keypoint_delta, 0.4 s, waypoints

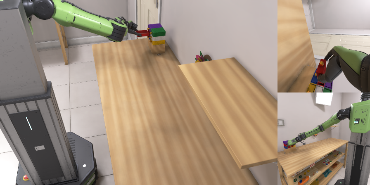R -8 771 1531, 79 59 19, -24 -1 97, 32, tips 14 15 125, 16 79 126, 6 45 64, -10 43 57. Base. Camera 895, 0 65 76, 100 1 0

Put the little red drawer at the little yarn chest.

R513500504496501514503501485t501507499i500493500m500500500r500500500 B500500500
